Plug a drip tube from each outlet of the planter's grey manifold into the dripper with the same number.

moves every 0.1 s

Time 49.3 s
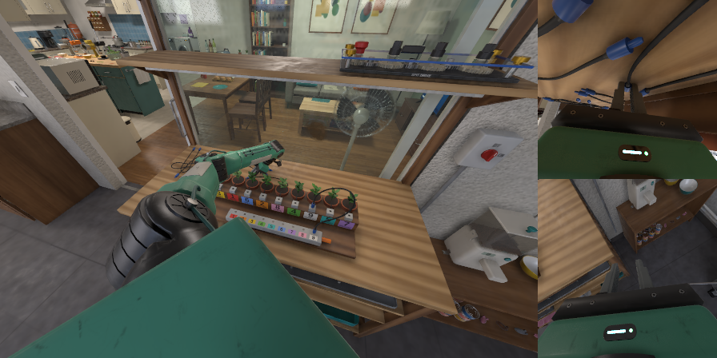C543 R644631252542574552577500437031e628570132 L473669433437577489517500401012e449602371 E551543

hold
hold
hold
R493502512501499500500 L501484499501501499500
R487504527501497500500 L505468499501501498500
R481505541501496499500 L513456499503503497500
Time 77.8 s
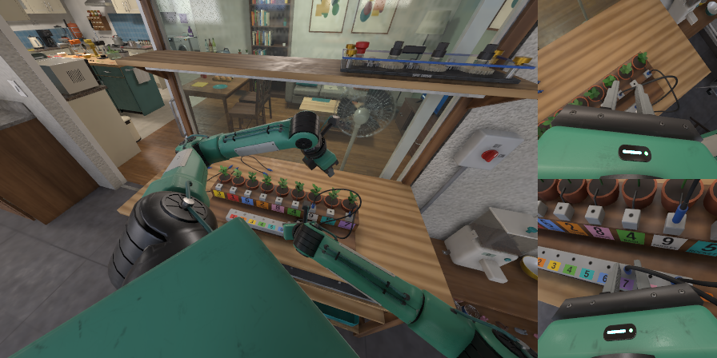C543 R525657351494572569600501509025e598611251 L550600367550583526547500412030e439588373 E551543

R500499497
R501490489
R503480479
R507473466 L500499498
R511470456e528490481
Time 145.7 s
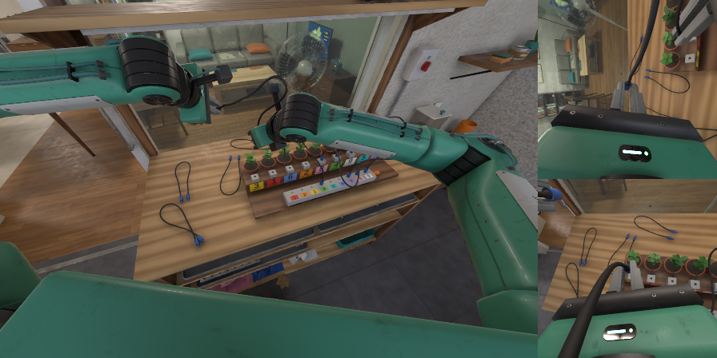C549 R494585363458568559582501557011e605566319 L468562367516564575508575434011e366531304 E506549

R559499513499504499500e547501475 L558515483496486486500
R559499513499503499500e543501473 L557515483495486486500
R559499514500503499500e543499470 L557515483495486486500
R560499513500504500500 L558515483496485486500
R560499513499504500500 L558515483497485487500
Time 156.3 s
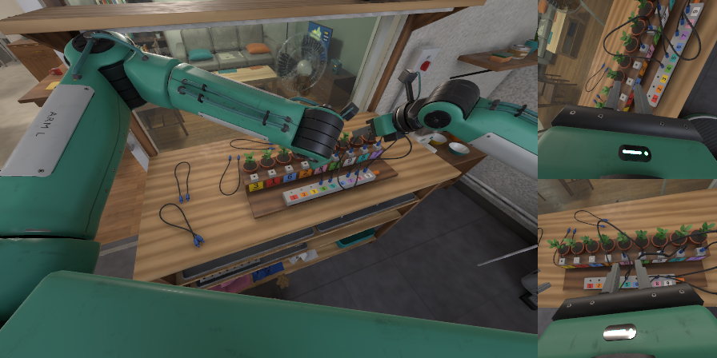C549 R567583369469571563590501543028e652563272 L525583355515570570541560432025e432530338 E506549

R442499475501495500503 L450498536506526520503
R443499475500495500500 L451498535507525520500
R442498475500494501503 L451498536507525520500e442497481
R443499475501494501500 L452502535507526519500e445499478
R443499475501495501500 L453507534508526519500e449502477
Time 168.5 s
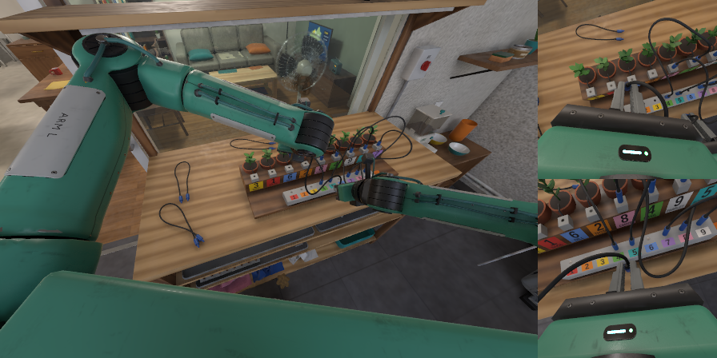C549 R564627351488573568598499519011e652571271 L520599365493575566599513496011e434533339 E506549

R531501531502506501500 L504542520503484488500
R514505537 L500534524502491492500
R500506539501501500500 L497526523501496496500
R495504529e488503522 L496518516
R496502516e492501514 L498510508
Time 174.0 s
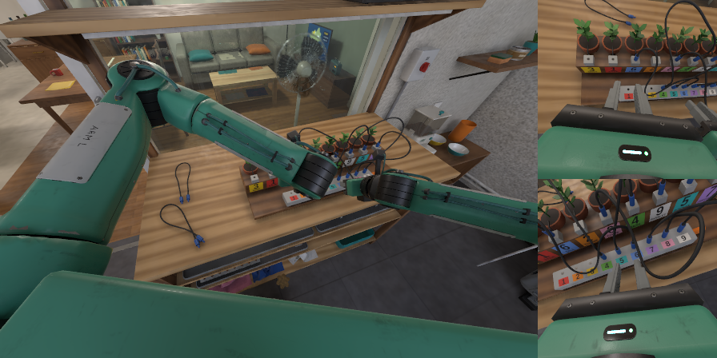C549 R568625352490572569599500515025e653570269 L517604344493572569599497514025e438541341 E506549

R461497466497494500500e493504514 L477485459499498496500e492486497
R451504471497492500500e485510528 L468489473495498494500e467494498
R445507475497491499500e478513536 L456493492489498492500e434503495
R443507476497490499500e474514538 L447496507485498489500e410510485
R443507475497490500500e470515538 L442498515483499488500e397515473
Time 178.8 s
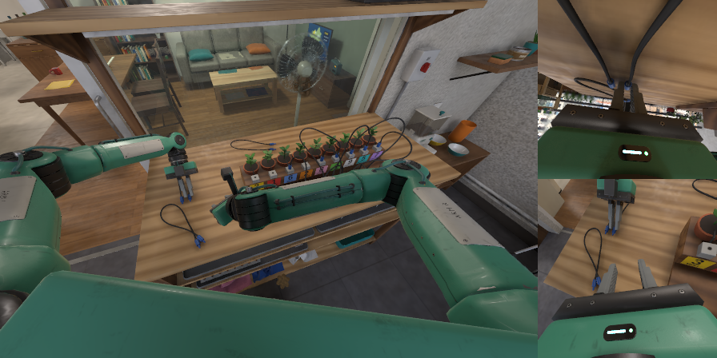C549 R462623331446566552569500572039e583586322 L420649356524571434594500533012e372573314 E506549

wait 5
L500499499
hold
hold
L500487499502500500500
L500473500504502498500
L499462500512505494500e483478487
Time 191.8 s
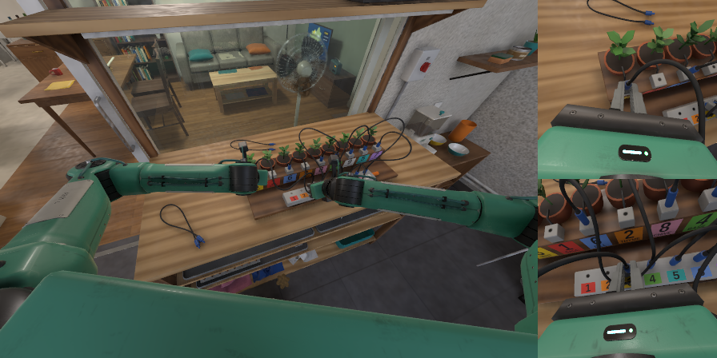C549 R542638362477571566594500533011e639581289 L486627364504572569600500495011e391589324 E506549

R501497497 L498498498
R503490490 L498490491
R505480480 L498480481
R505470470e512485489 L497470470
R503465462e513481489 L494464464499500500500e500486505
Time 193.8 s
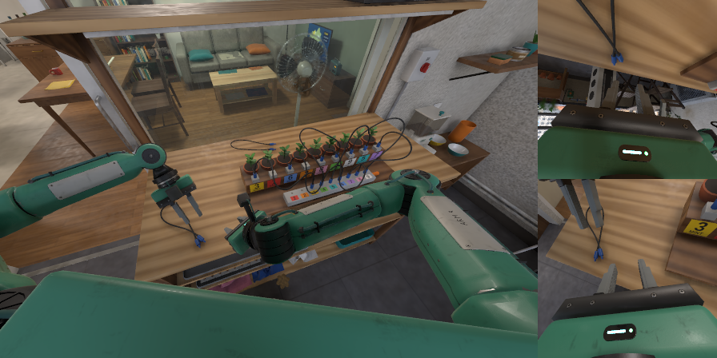C549 R471627315445568549566501575039e591592319 L440630319543577452581491558031e351580282 E506549

R478478507503494502500e486485509 L480524487480498500500
R490487504e494490505 L488525491488499500500
Re499497501 L496522495495500500500
L500513496
L500504498
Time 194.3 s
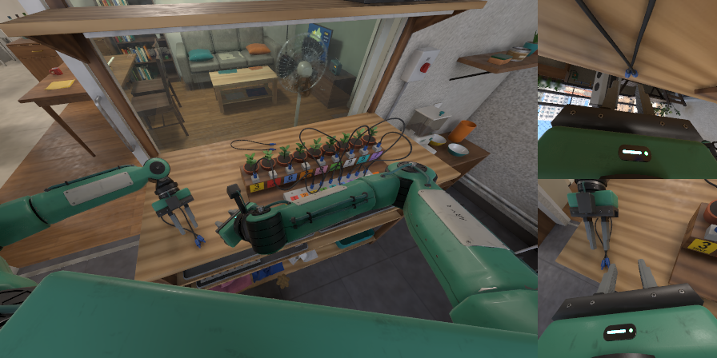C549 R467622317442566548563500577039e587588321 L436641316544568441580500559031e351584280 E506549

hold
hold
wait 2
L502498499
R502499498 L503498500
hold
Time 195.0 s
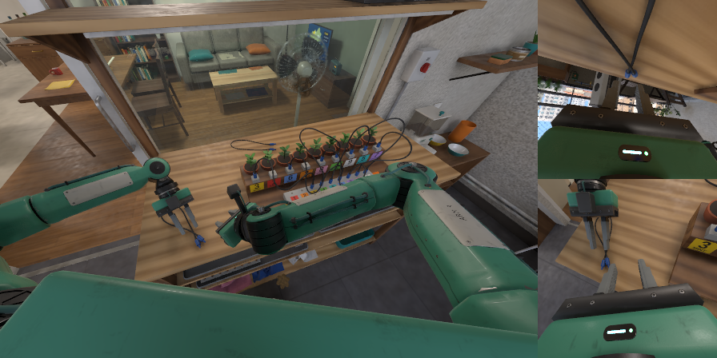C549 R467623317442566547563500577039e587588321 L436640316543568441580500559031e351584281 E506549

hold
R501500499
hold
L507502489500500500491
R501499499 L519505473
L523509468500500500492
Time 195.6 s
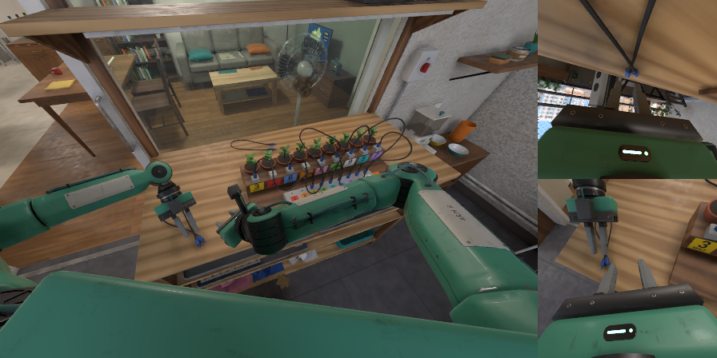C549 R467623317442566547563500577039e587588321 L440642311543568441580500559022e351585279 E506549

L518512475
L511512486
L504509494
L501507498
L501508499
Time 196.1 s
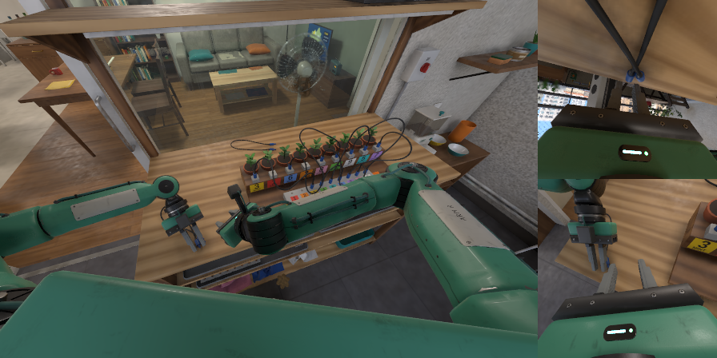C549 R467623317442566547563500577039e587588321 L445648304543568441580500559019e352588279 E506549

L499506502
L494503508
L491500512
L491499512
L493499509
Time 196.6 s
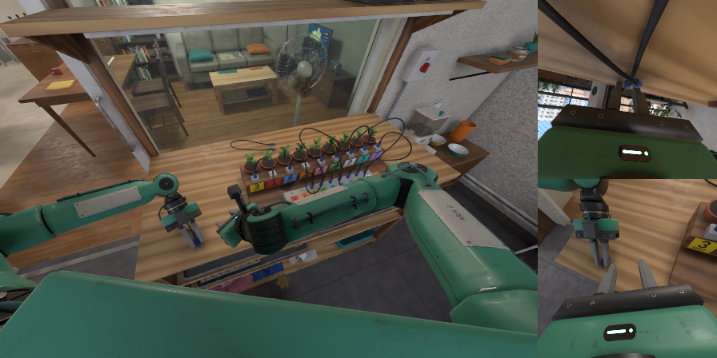C549 R467623317442566548563500577039e587588321 L441650309544568441580500559019e352588280 E506549

L497499504
hold
hold
L501499499500500500481
hold
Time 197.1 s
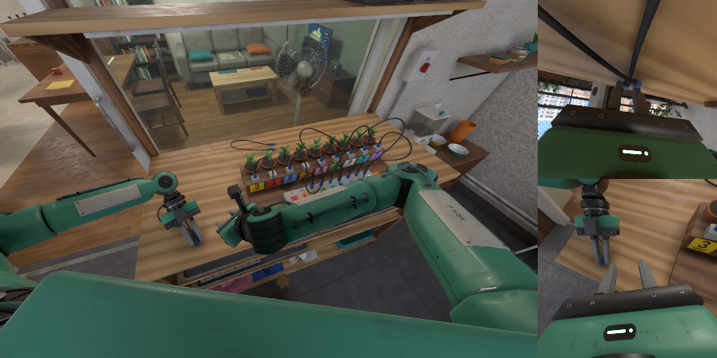C549 R467623317442566547563500577039e587588321 L440650310544568441580500559013e352588280 E506549

hold
hold
hold
hold
L501499499501500500519
hold
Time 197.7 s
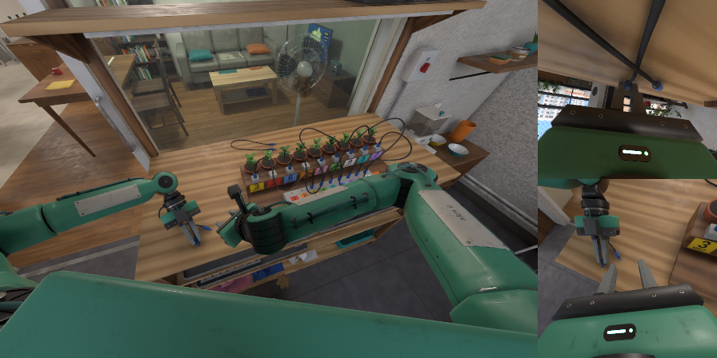C549 R467623317442566547563500577039e587588321 L440650310544568441580500559018e352588280 E506549

hold
hold
L500494501
L498485503
L496479506
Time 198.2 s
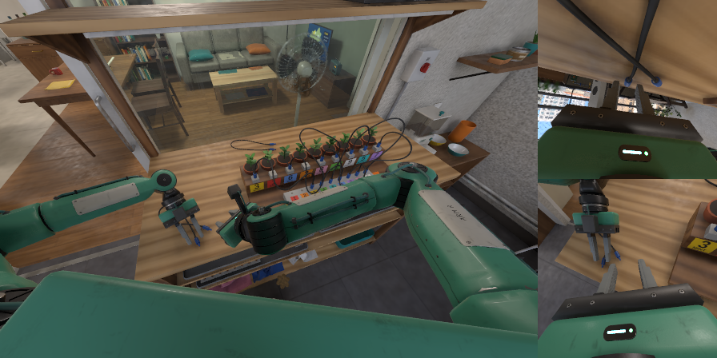C549 R467623317442566547563500577039e587588321 L440647311544568441580500559030e352587280 E506549

L494478507
L495483506
L498492503
hold
hold
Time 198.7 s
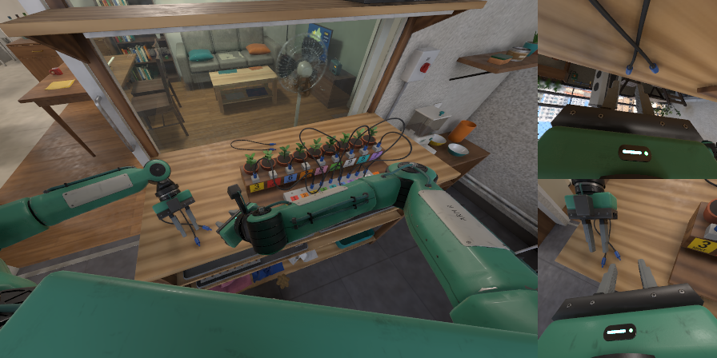C549 R467623317442566547563500577039e587588321 L437640314544568441580500559030e351584280 E506549

L501499498
L501499500501496502503
L502499502503490505500
L502499504505483508505
L502499507507476511500
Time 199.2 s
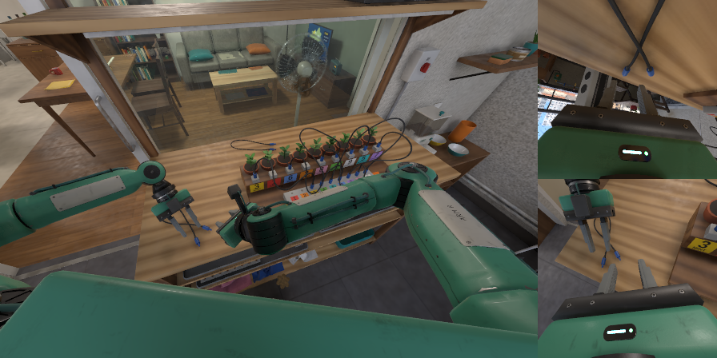C549 R467623317442566547563500577039e587588321 L438640316547575454567503574038e349581277 E506549

L502499510508472511504
L501499513507472508500
L501498516506477506500
L501498518504485504500
L501498514502492501500
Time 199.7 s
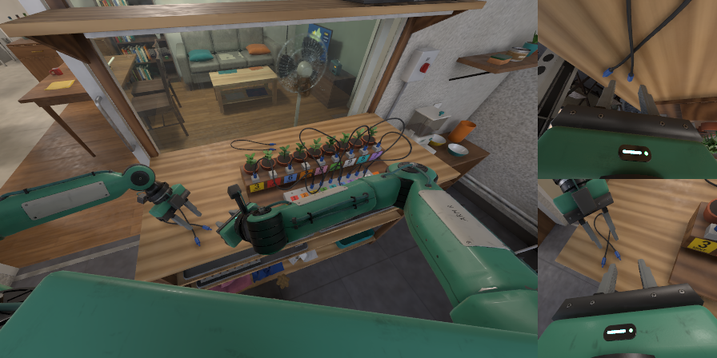C549 R467623317442566547563500577039e587588321 L438640325550585483532500595042e345574270 E506549

L501499506501497500500
hold
hold
hold
hold
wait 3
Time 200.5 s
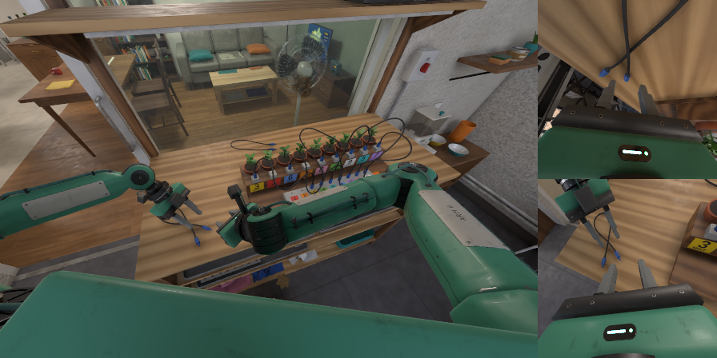C549 R467623317442566547563500577039e587588321 L438640325550585484530500595042e345574270 E506549

L510509495499500496487
L518517493497500492484
L515518494498500493500
L508515497499500497500
L504511497e502503505
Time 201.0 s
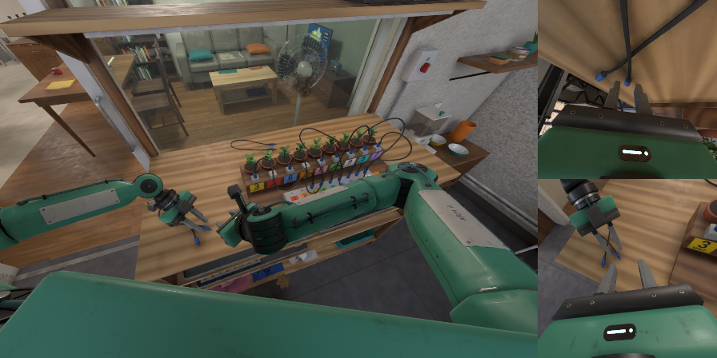C549 R467623317442566547563500577039e587588321 L444648323558580481531500595026e347579272 E506549

L502507498e501501504
hold
hold
L501499499500500500474
hold
hold
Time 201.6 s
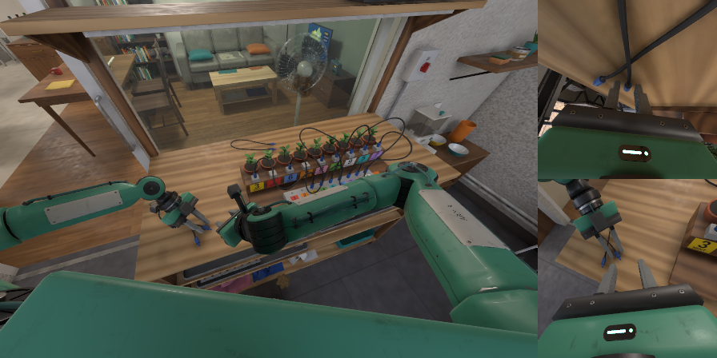C549 R467622317442566547563500577039e587587321 L444649323558579481531500595026e347579273 E506549

hold
hold
hold
hold
hold
R492499508500502500500 L500487500502501499500
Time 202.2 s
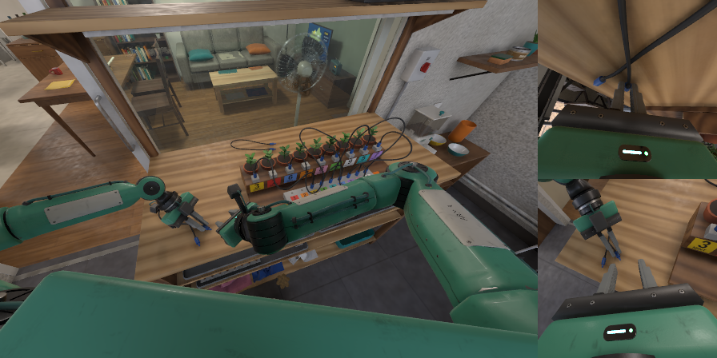C549 R467622317442566548564500577039e587587321 L444649323558579481531500595011e347579273 E506549

R483499516500504500500 L499474501504503499500
R479499519500503500500 L497465504510507500500
R481499518500502500500e482496504 L495460507516512500500
R490498510 L494459509522517501500
R498498502 L493461511525519502500
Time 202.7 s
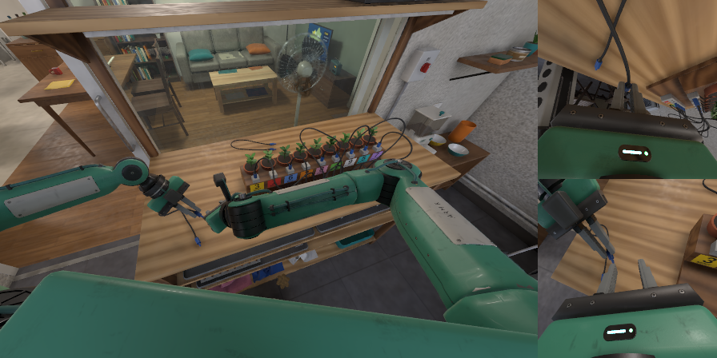C549 R458622326444567550567500574039e579587323 L441629327554584493551474582011e344571269 E506549

L493462512526520503500
L492462512526521505500
R501500499501501500500 L492463512525522506500
L491463513524522508500
L491463513524522509500
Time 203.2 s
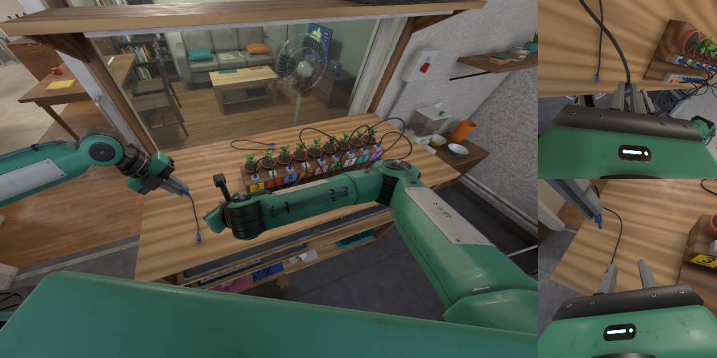C549 R458623326445566551568500574039e578587323 L436608335545588514581453536011e342563265 E506549

L492463513523522510500
R501499498 L494463514523523513500
L496466516522522514500
L501470520521522515500
L507474524521523517500
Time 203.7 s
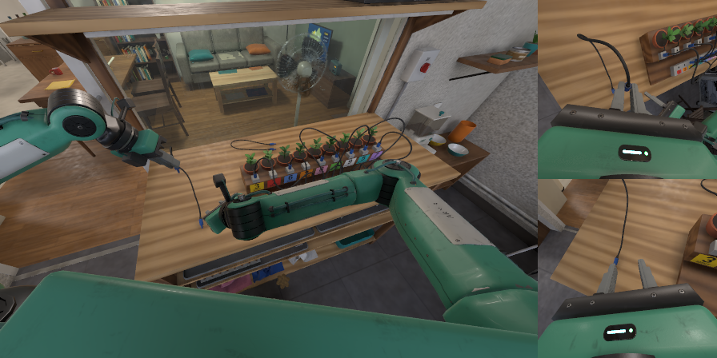C549 R458623326445566551568500574039e578587323 L434590345532588534594473479011e344564270 E506549

L514478528520522519500e517515544
L518480531520522521500
L520481531519522523500
L520481531518521524500
L519480530520520524500
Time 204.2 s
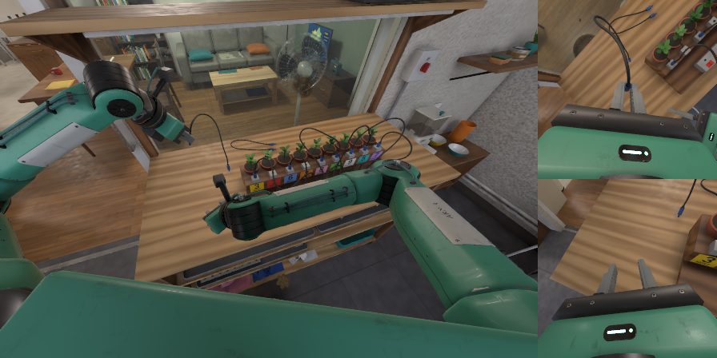C549 R458623325445566551568500574039e578587323 L443579362514582555576526441011e356571295 E506549

L517480529522519524500
L508479521523518525500
L498477512522517526500
L485475501518517525500
L474475493514516523500
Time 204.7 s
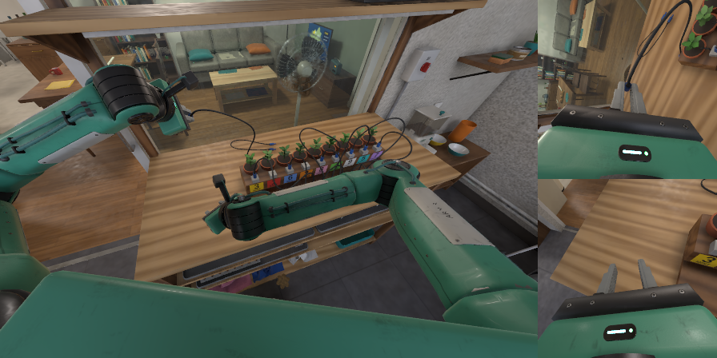C549 R458623325445566551568500574039e577587323 L441567370503560580530576442011e359567300 E506549

L471475490511515522500
L473477489509514520500
L478480491504513515500
L481483492499512512500
L482485493495511509500
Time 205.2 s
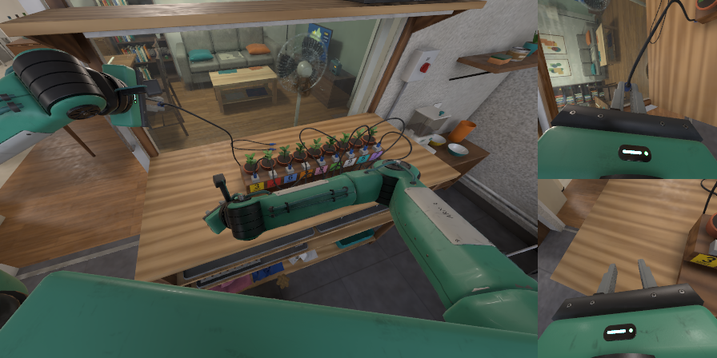C549 R458623326445566551568500574039e578587323 L428557366506554584490584446011e348561282 E506549

L484486493493511507500
L487488494493509505500
L492491495495507503500
L497495497
L500498498500501501500
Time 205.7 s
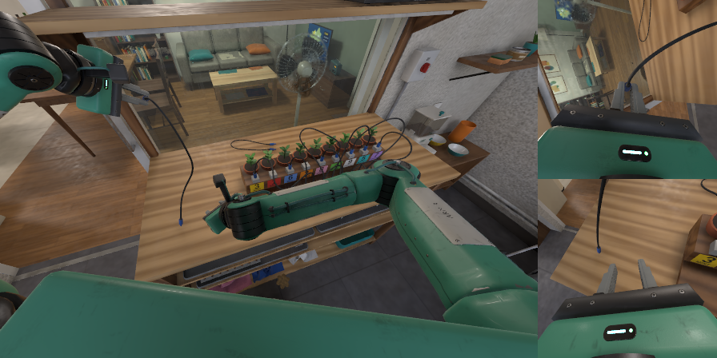C549 R458623326445566551568500574039e578587323 L422552364513562577478578441011e345558275 E506549

hold
hold
hold
hold
hold
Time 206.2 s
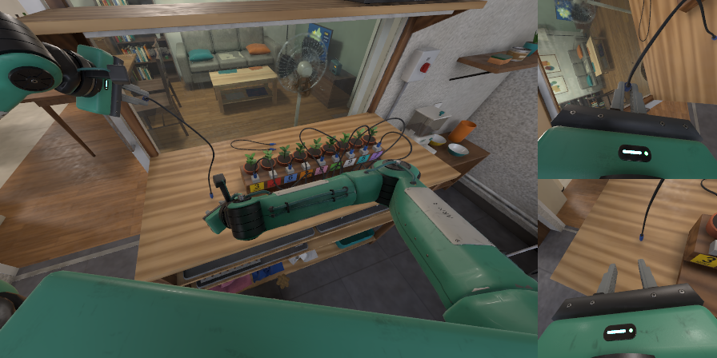C549 R458623326445566551568500574039e578587323 L422553364512562577477578441011e345558275 E506549

hold
hold
hold
hold
hold
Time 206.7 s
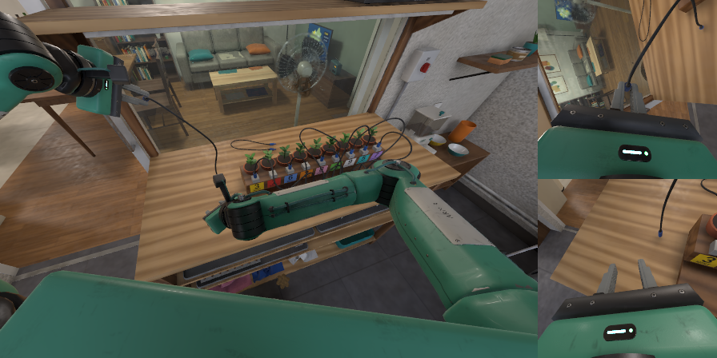C549 R458623325445566551568500574039e578587323 L422553364512562577477578441011e345558275 E506549

hold
hold
hold
hold
hold
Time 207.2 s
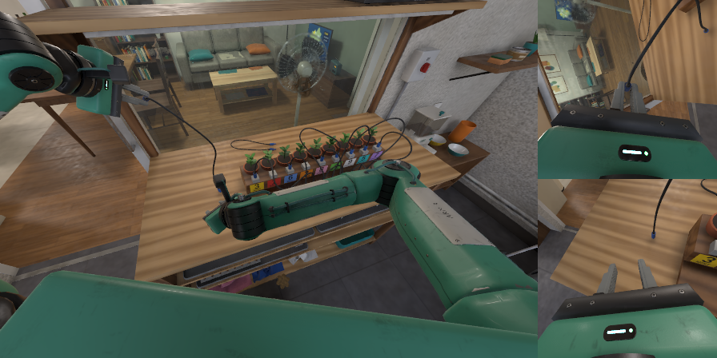C549 R458623325445566551568500574039e578587323 L422553364512562577477578441011e345558275 E506549

hold
hold
hold
hold
hold
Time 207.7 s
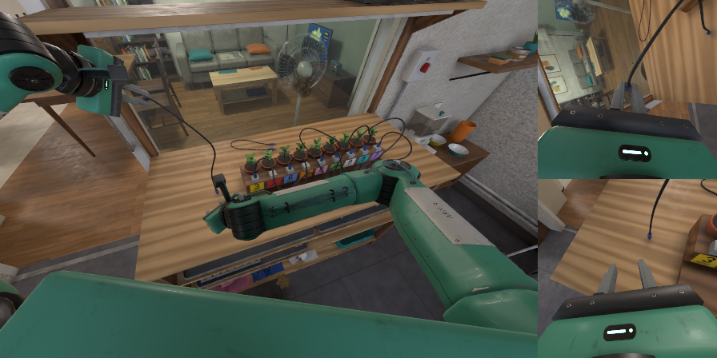C549 R458623325445566551568500574039e578587323 L422553364512562577477578441011e345558275 E506549

hold
hold
hold
hold
hold
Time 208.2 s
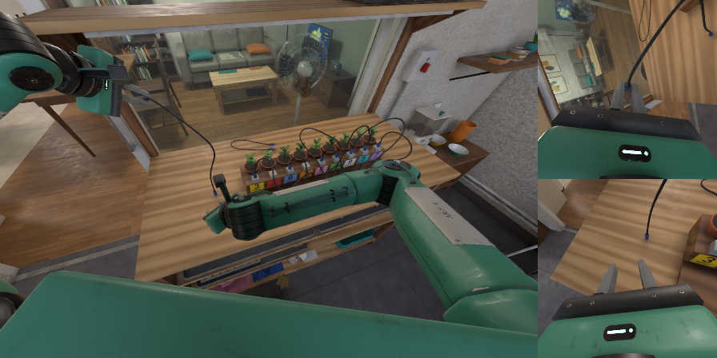C549 R458623325445566551568500574039e578587323 L422553364512562577477578441011e345558275 E506549

hold
hold
hold
hold
hold
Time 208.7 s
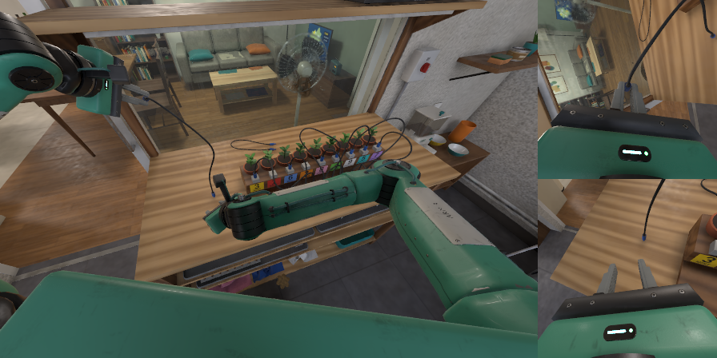C549 R458623325445566551568500574039e578587323 L422553364512562577477578441011e345558275 E506549

hold
hold
hold
hold
hold
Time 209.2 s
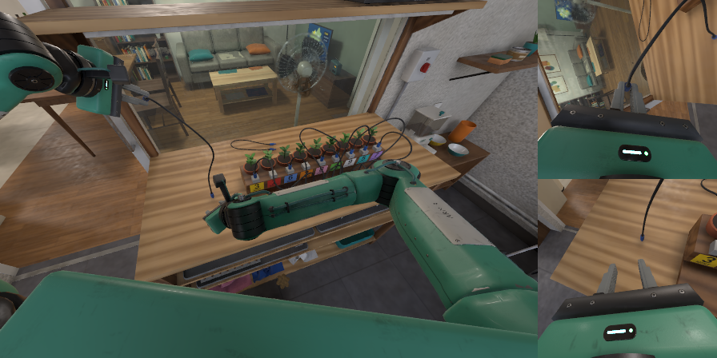C549 R458623325445566551568500574039e578587323 L422553364512562577477578441011e345558275 E506549

hold
hold
hold
hold
hold
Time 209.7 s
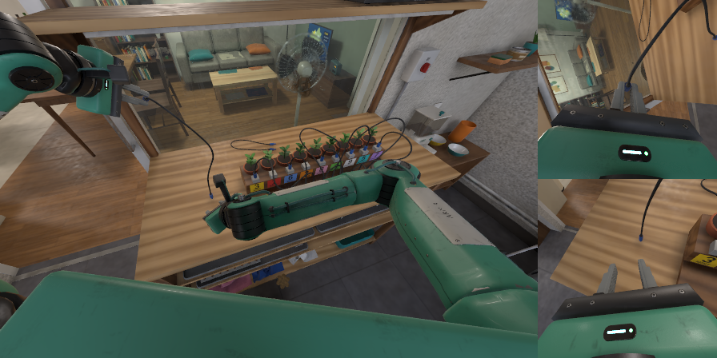C549 R458623325445566551568500574039e578587323 L422553364512562577477578441011e345558275 E506549

hold
hold
hold
hold
hold
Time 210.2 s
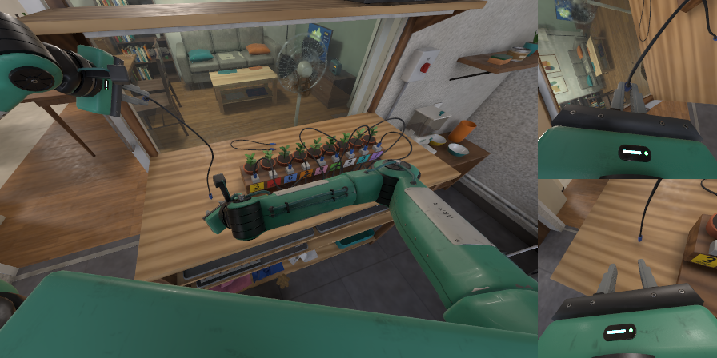C549 R458623325445566551568500574039e578587323 L422553364512562577477578441011e345558275 E506549

hold
hold
hold
R496506510
R492514521500502501500
R488521530500503501500
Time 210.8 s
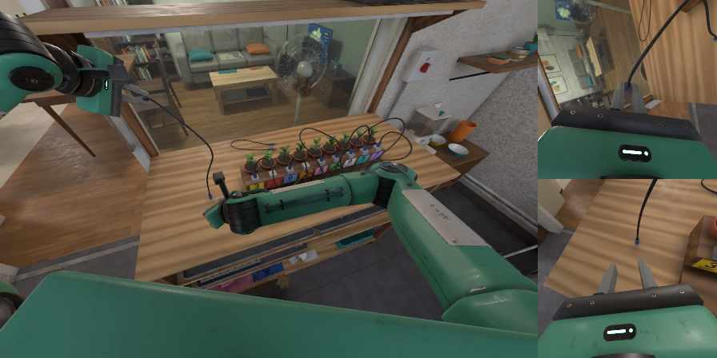C549 R455627332445566552569500572039e577589323 L422553364512562577477578441011e345558275 E506549

R485525536500503500500e487508499
R483526538501503500500e484508499
R483526536501503501500e482510498
R483526531
R484523524
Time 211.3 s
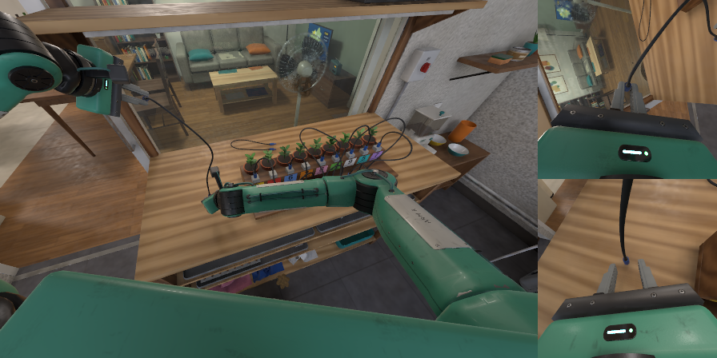C549 R446642352447565555572500569039e568594321 L422552364512562577477578441011e345558275 E506549

R488516515
R493508507
R497502502
hold
hold
R501499499500501500461
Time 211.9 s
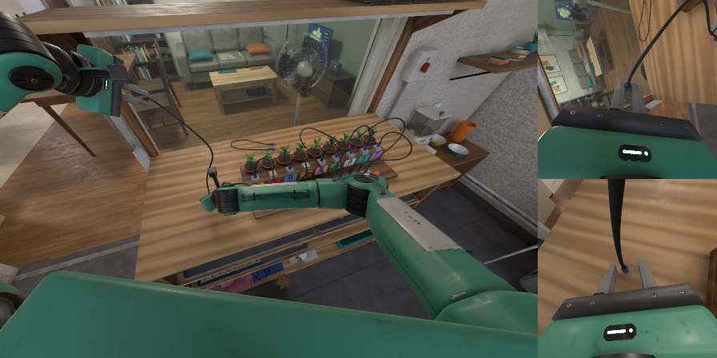C549 R443646355447565555572500569039e564597320 L422552364512562577477578441011e345558275 E506549

hold
R501499498500500500500
hold
hold
hold
hold
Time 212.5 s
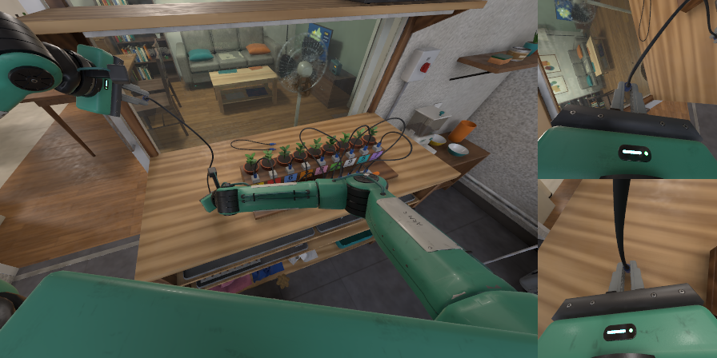C549 R443646355448565555572500569011e564597320 L422552364512562577477578441011e345558275 E506549

R502486500
R504471501e503482507
R509457502e508472510
R515448503499501500500e513466511
R520443505499502499500
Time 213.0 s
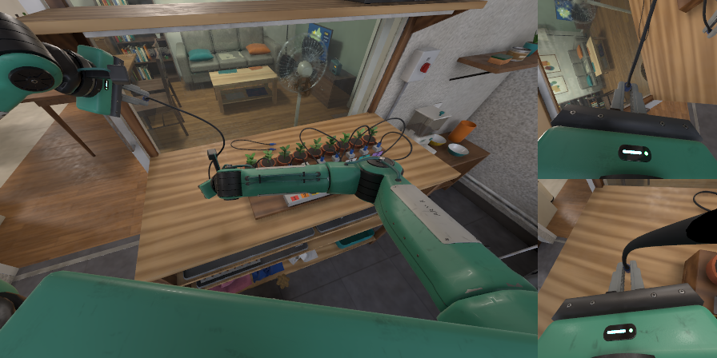C549 R447626357449566555573501568011e568586324 L422553364512562577477578441011e345558275 E506549

R523443506500502499500
R524443506500502500500e519466505
R525444507499502500500e518462504 L503500499500499499500
R526446506499502499500 L514506499499496496500e504500513
R528450505499502499500 L528513500497492492500
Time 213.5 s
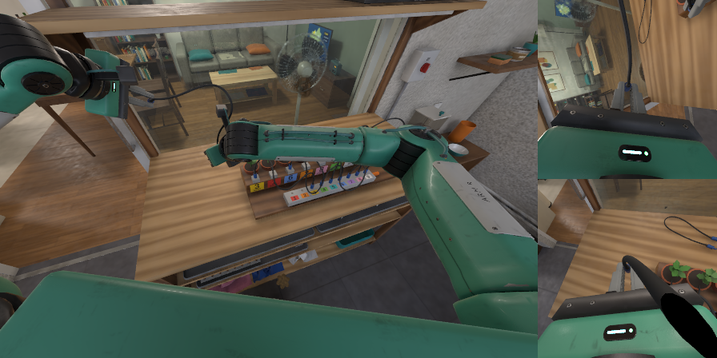C549 R461595361452567556576500565011e580566327 L426555364512563577484578439011e346558277 E506549

R537461503 L542519502496488487500
R547476500499502500500 L552524503496485484500
R555488498500502500500 L556526502496484483500
R560495495500502499500e553499481 L557527501496484483500
R561498494499502499500e553498477 L556526501496483483500e542519551
